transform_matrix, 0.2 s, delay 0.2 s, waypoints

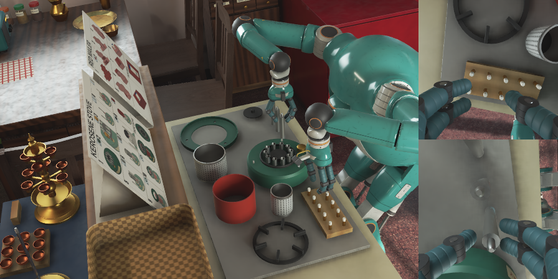R 334 -101 108, 1 0 -100, -99 14 -1, 24, tips 0 -21 146, 12 20 147, -12 20 147. L 400 370 200, -1 0 -100, 14 -99 0, 35, tips 0 27 145, 12 -26 146, -12 -26 147. Base. Camera 892 1426 1245, -14 -79 -60, -96 26 -11
right matrix: -0.141 -0.990 0.006 0.334 -0.990 0.141 0.002 -0.101 -0.003 -0.006 -1.000 0.108; gripper: 0.024; thumb: 0.000 -0.021 0.146; index: 0.012 0.020 0.147; middle: -0.012 0.020 0.147
left matrix: 0.990 0.142 -0.006 0.400 0.142 -0.990 0.001 0.370 -0.006 -0.002 -1.000 0.200; gripper: 0.035; thumb: 0.000 0.027 0.145; index: 0.012 -0.026 0.146; middle: -0.012 -0.026 0.147
base: 0.000 0.000 0.000

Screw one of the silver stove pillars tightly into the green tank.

right matrix: -0.141 -0.990 0.007 0.334 -0.990 0.141 0.003 -0.102 -0.003 -0.007 -1.000 0.108; gripper: 0.011; thumb: 0.000 -0.014 0.146; index: 0.012 0.013 0.147; middle: -0.012 0.013 0.147
left matrix: 0.990 0.139 -0.006 0.400 0.139 -0.990 0.007 0.370 -0.005 -0.008 -1.000 0.200; gripper: 0.036; index: 0.012 -0.026 0.147
base: 0.000 0.001 0.000
